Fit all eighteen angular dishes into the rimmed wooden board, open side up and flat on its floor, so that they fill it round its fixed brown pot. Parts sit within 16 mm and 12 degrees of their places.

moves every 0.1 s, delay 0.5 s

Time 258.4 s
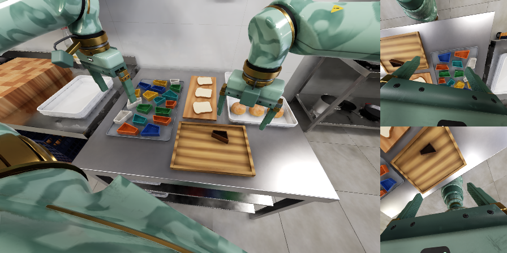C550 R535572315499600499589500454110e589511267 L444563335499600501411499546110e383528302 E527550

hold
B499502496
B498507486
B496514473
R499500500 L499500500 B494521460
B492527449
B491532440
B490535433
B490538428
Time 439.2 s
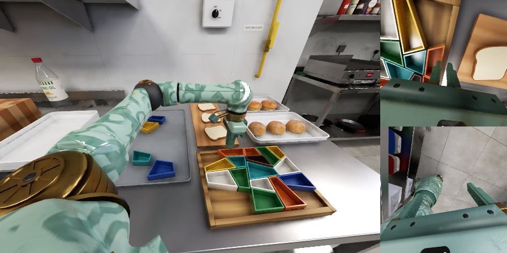C534 R599557203499600500564500423110e594518132 L536592354500600499502501600015e464538350 E550534

L443500527500529500500
L443500528500529500500
L443500528501530500500
L443500528501530501500
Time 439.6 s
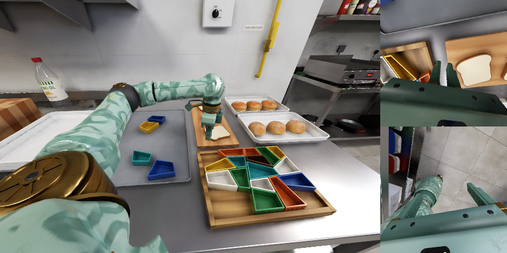C534 R599557203499600500564500423110e594519132 L514591366500600500542500591015e443542348 E550534

L444500527501530501500
L444500527501530500500
L443499528501529500500
L443499528501529500500
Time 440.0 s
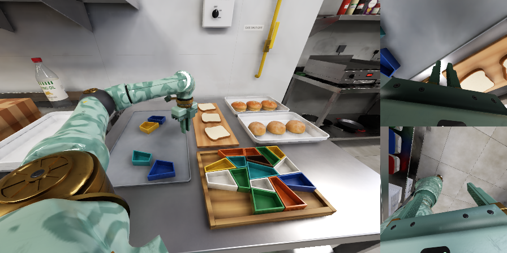C534 R599557203499600500564500423110e594518132 L489591378501600499577500564015e425543342 E550534

L444500527501530500500
L446500527501529500500
L454500523501525500500
L464502518501519501500
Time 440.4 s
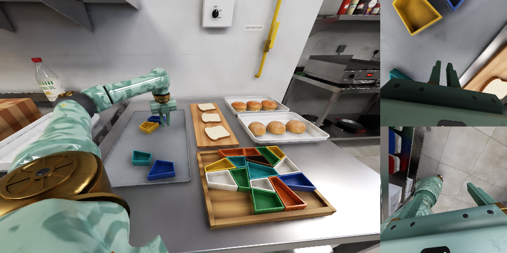C534 R599557203499600500564500423110e594518132 L464591390500600500597500524015e415543336 E550534

L478504511501512501500
L491505505501506501500
L497504502
hold
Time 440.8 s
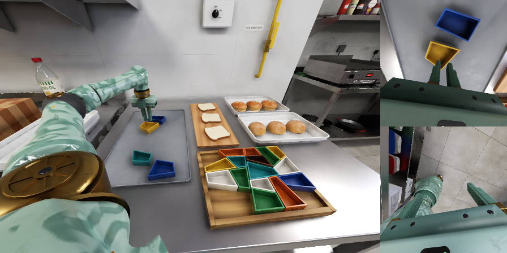C534 R599557203499600500564500423110e594518132 L441591401501600499598499482015e412543334 E550534

hold
hold
hold
hold
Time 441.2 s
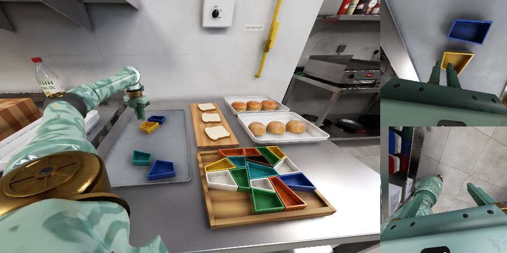C534 R599557203499600500564500423110e594518132 L434593404500600500596500471015e413543335 E550534

L500504499
L500510498
L500515498
L500517499
L499515499
L500511500
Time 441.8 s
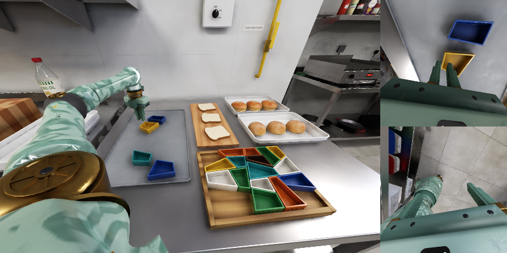C534 R599557203499600500564500423110e594518132 L434593404500600500596500471015e413543335 E550534

L500507500
L500504500
hold
L500500499500500500485
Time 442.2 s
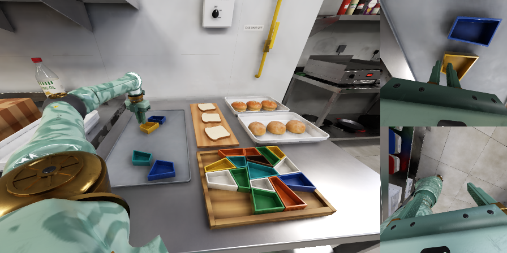C534 R599557203499600500564500423110e594518132 L434600404500600500596500471015e412543334 E550534

hold
hold
hold
L499498500
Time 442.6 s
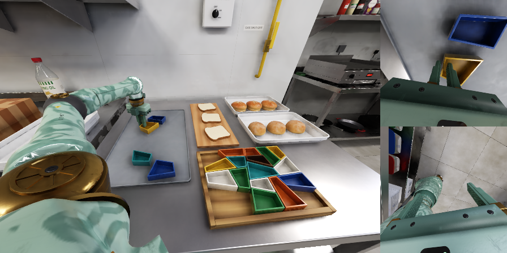C534 R599557203499600500564500423110e594518132 L434603404500600500596500471015e412544335 E550534

L499493500
L500486500
L503474497500497500500
L509465493499493500500
L521468485499484500500
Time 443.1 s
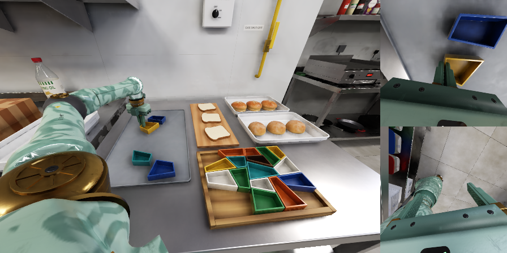C534 R599557203499600500564500423110e594518132 L434603403500600500596500471003e412544334 E550534

L534476477499474500500
L545487468499466499500
L552495461499460499500
L554499457498457499500
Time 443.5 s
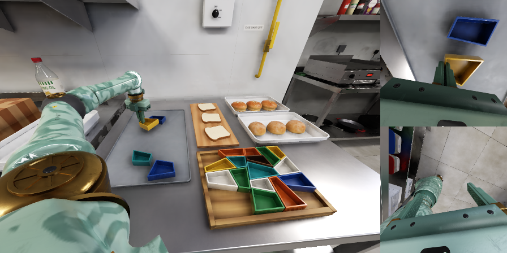C534 R599557203499600500564500423110e594518132 L436593402500600500597500476003e412543334 E550534

L554500456498457499500
L552500455498457499500
L551500453498457499500
L549499452499457500500
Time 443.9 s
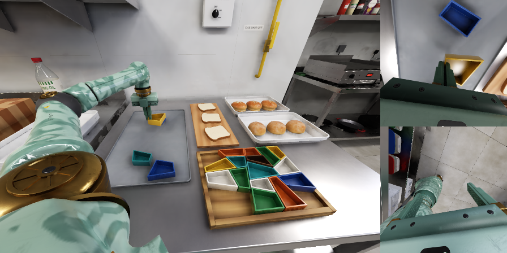C534 R599557203499600500564500423110e594518132 L454586390500600501597500524003e410541333 E550534

L548500452499457500500e523503516
L547500451498459499500e527499517
L545499449498463499500e532497517
L544499448499473500500
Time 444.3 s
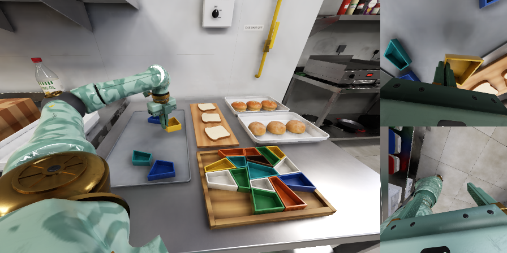C534 R599557203499600500564500423110e594518132 L477586371500600500563499578003e414542336 E550534

L543499447499483500500
L541499445499491500500
L539500444
L539500444
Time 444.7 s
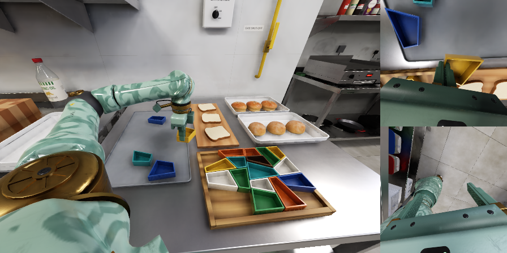C534 R599557203499600500564500423110e594518132 L497586350500600500507500600003e426543342 E550534

L538500443
L536499442
L533499442
L527500450
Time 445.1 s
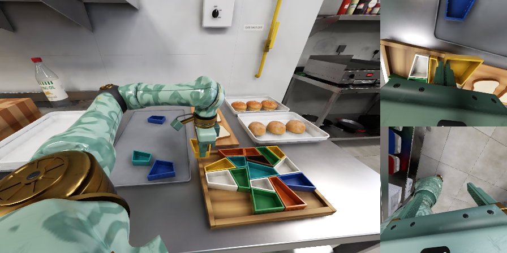C534 R599557203499600500564500423110e594518132 L515586327500600501490500600003e447540349 E550534

L520501462
L511502477
L504503489
L501502496
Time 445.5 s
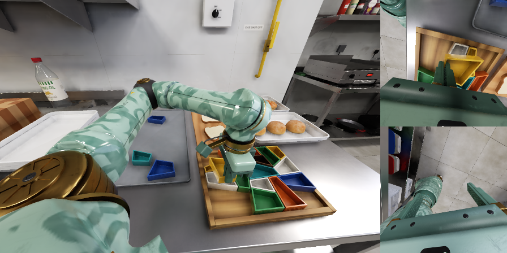C534 R599557203499600500564500423110e594518132 L531586303500600501490499600003e475536348 E550534

hold
hold
hold
hold
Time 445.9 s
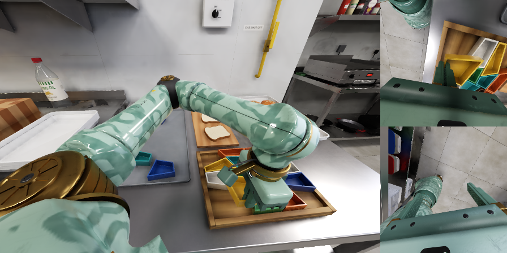C534 R599557203499600500564500423110e594518132 L537587292501600500490500600003e486535345 E550534

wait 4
L499501500501500501500
L499503499
L498504499501500500500
L498504499501500500500
L498504499501500501500
L498505499501500501500
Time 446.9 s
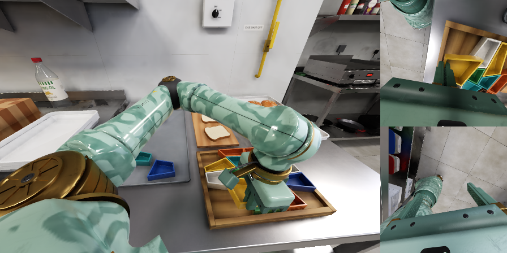C534 R599557203499600500564500423110e594518132 L537587291500600500490500600003e487535344 E550534

L498505499501500500500
L499505500501500500500
L499504500
L499504500e501507500
